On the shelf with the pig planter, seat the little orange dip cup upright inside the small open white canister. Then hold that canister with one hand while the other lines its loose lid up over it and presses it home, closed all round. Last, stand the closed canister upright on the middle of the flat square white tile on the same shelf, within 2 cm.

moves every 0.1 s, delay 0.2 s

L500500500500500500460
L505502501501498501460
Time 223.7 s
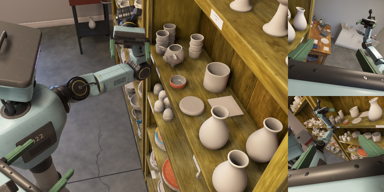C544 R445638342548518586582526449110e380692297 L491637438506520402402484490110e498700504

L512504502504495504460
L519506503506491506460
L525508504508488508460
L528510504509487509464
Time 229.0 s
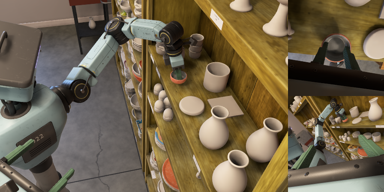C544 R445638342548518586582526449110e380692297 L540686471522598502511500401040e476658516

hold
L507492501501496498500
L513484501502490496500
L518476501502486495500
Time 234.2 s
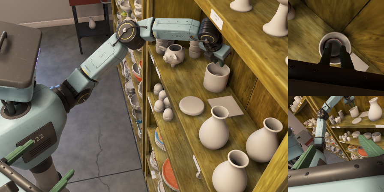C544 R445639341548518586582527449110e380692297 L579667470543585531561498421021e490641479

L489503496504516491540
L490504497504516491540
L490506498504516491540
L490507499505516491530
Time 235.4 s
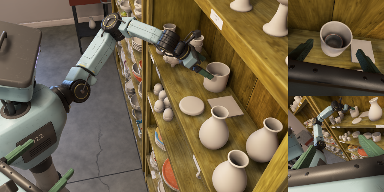C544 R445638342548518586582526449110e380692297 L569672468579561506507500400110e472653516

L510508502
L520516504
L525521505
L525520504
L522517503
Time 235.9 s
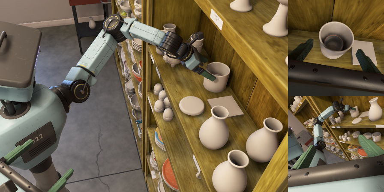C544 R445638342548518586582526449110e380692297 L573676469578562506507500400110e475655515

L517512502
L509507501
hold
hold
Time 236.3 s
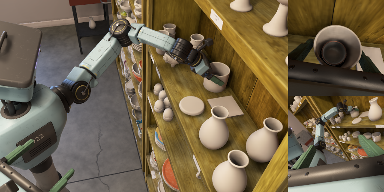C544 R445638342548518586582526449110e380692297 L582683470578562506507501400110e481659513

L499500500499499500460
L500500500499499500460
L500500500500500500460
L500500500500500500460
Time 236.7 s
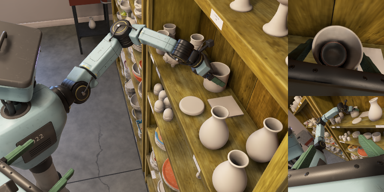C544 R445638342548518586582526449110e380692297 L583684470578562506508500400108e481659512

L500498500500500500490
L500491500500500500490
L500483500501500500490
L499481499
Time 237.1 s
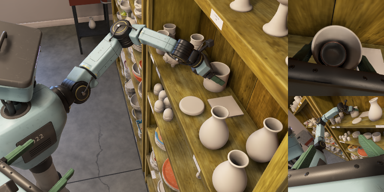C544 R445638342548518586582526449110e380692297 L583684470578562506508499400094e481659512

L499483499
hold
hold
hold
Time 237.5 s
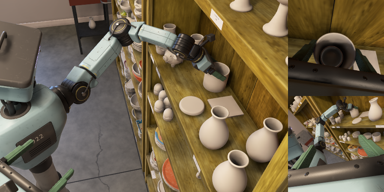C544 R445638341548518586582526449110e380692297 L583677470578562507508500400095e481656511

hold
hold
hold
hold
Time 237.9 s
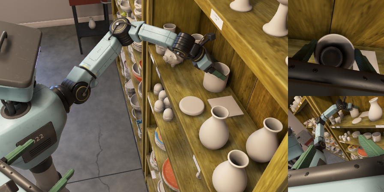C544 R445638342548518586582526449110e380692297 L583676470578562507508500400095e481656511

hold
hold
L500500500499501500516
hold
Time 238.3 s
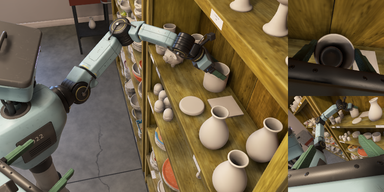C544 R445638342548518586582526449110e380692297 L583676470578562507508500400094e481656511

L500500501500500500500
hold
L500502500
L500509500
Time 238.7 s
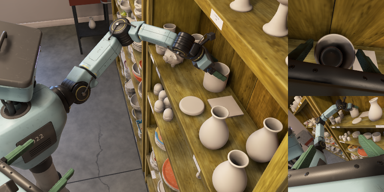C544 R445638342548518586582526449110e380692297 L583676470578562506507500400110e481656511

L500516500
L500518500
L501514499
L500508499
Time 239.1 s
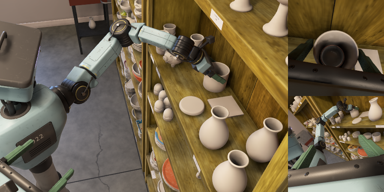C544 R445638342548518586582526449110e380692297 L583681470578562506507500400110e481658512

hold
hold
L500499500500500500460
L500499500500500500460
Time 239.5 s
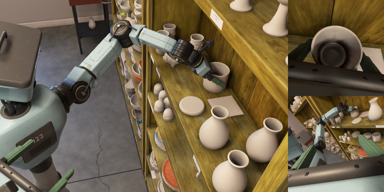C544 R445638341548518586582526449110e380692297 L583684470578562506507500400110e481659512

L500500500500500500460
L500500500500500500490
L500498500500500500490
L500491501500500500490
L500482501
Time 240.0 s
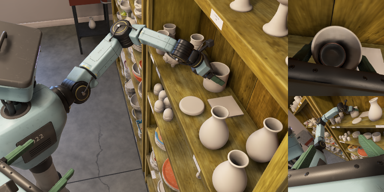C544 R445638342548518586582526449110e380692297 L583684470578562506507500400094e481659512

L500481500
L499484499
L499491499
hold
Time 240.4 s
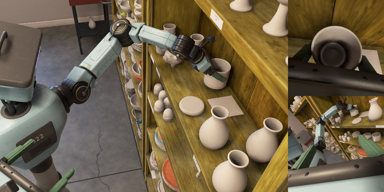C544 R445638342548518586582527449110e380692297 L583678470578562506508500400094e481657511

hold
hold
R509507509500502499500 L491497489500504499500
R520514518499504497500 L481495477500508499500
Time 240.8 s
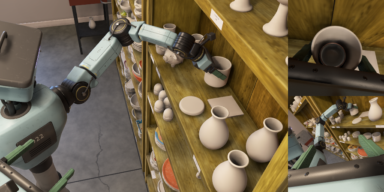C544 R445638342548518586582526449110e380692297 L583676470578562506507500400094e481656511

R529520527499505496500 L472493468500512500500
R534524531499506496500 L468492462500515500500
R536525533499507496500 L465492458500516500500
R537525533498507495500 L464493457500516500500
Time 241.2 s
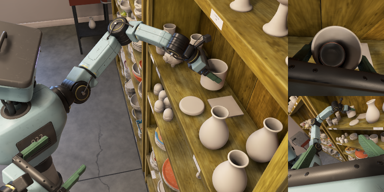C544 R453644348552517584580523445110e383696299 L576675462579561498497500400094e479656513

R537526534498507495500 L464495457500516500500
R536526533499507495500 L464497457500517500500
R537526533499507496500 L464499457500517500500
R537526534499507496500 L463500457500517500500
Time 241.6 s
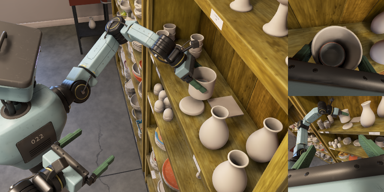C544 R470655363561515578576516437110e390702303 L560672444576561480474500403094e477656515

R537525534498507495500 L463503457500517500500
R536525533498507495500e521511521 L464504458499516501500
R537526533499507495500 L464505459499516501500
R537526533499507496500 L467505463500515500500
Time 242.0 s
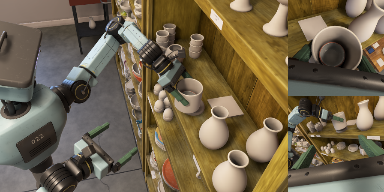C544 R486666377570512571570510429110e398707309 L544673426569561462451501413094e477656514

R536525532498507496500 L475504471500511500500
R534523530498507496500 L483502481499507500500
R526518523499506497500 L491501491499504500500
R518513515500504498500 L497500497
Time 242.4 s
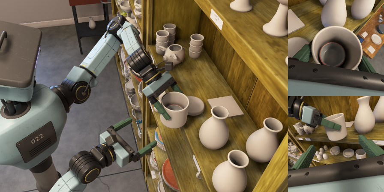C544 R502677391577509564564503423110e407711320 L531675411560562449434501425094e479652510

R509506506
R503502501500501500500
hold
hold
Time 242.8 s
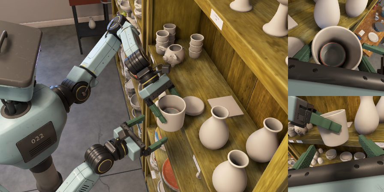C544 R510682398580507559559500419110e412714328 L528675408558561446432500427094e479652510

R507500508
R515501516
R520501520
R522501520
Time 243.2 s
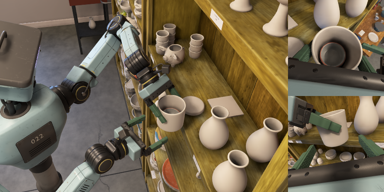C544 R511682399581507559559500419110e413714329 L528675408558561446432500427094e479652510

R522501519
R521502517
R518502514
R514501510
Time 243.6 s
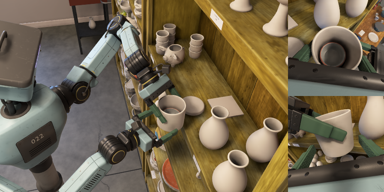C544 R521683407581507559559500419110e420710338 L528675408558561446432500427094e479652510

R507500505
R502500502
hold
R499500499500500500460
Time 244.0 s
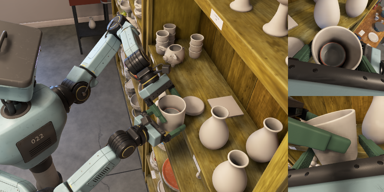C544 R527683412581507559559500419110e423707345 L528675408558561446432500427094e479652510

R500500500500500500460
R500500500500500500460
R500500500500500500460
R500500500500500500490
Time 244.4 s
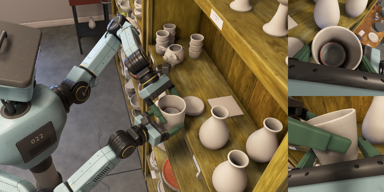C544 R527683412581507559559500419096e423708345 L528675408558561446432500427094e479652510

R500500500500500500490
R500500500500500500490
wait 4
L500500500500500500516
hold
hold
hold
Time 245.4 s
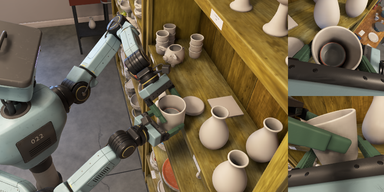C544 R527684412581507559559500419096e423708345 L528675408558561446432500427100e479652510

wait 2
L492492507
L484484514
L479479520
L478480524501500500500
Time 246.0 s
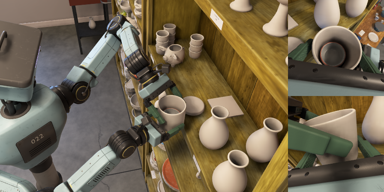C544 R527684412581507559559500419096e423708345 L527674409558561446432500427110e478652511

L482489530501499501500
L487499536501498501500e502541519
L491506538501498501500e499542518
L494509535502498501500e482523519
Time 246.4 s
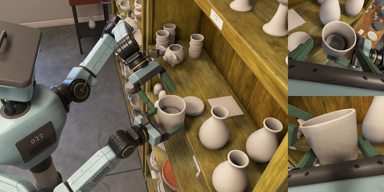C544 R527683412581507559559500419096e423707345 L519666420558562447432500426110e475659518

L495511533502497501500e465507522
L501515535501496501500e461508521
L512520536501495501500
L529523527502495502500
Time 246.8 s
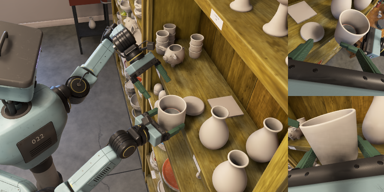C544 R527684412581507559559500419096e423708345 L517670435559563449435500424110e468671527

L542521509502495502500
L547519494502496502500
L547517488501496501500
R499499499 L538513489500497501500
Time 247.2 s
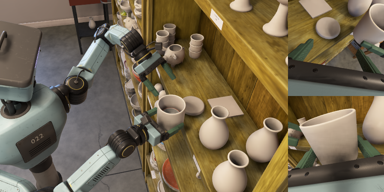C544 R527683412581507559559500419096e423708345 L527679446561565454440500420110e462674530

L527508493500498501500
L515504496
L506501497500499499500
hold
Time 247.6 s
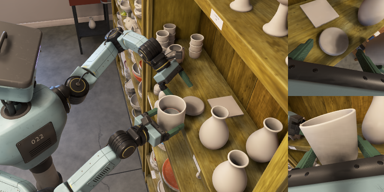C544 R527684412581507559559500419096e423708345 L544685442561567458443499418110e474675524

hold
L500502500
L505510498
L510518494
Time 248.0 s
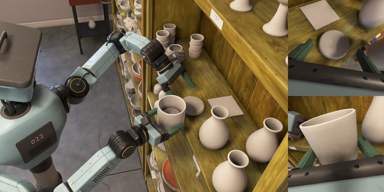C544 R527683412581507559559500419096e423708345 L545685441562567458444500417110e476676523

L512520492
L512518492
L511513493
L509508495
